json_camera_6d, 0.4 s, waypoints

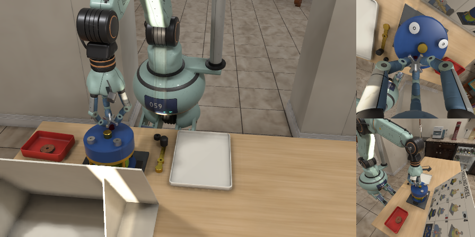R -181 -1 877, -1 82 57, -98 -11 14, 23, tips 0 -20 146, 17 10 147, -17 10 146. Base. Camera 661, 0 -82 -57
{"arm": {"position": [-0.181, -0.001, 0.877], "rotation": [-0.179, 0.559, -0.810, -0.984, -0.112, 0.140], "gripper": 0.023, "thumb": [0.000, -0.020, 0.146], "index": [0.017, 0.010, 0.147], "middle": [-0.017, 0.010, 0.146]}, "base": [0.000, 0.000, 0.000]}

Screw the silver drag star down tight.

{"arm": {"position": [-0.181, -0.002, 0.877], "rotation": [-0.896, 0.244, -0.370, -0.443, -0.516, 0.733], "gripper": 0.009, "thumb": [0.000, -0.011, 0.142], "index": [0.005, 0.002, 0.140], "middle": [-0.004, 0.003, 0.140]}, "base": [-0.001, 0.000, 0.000]}
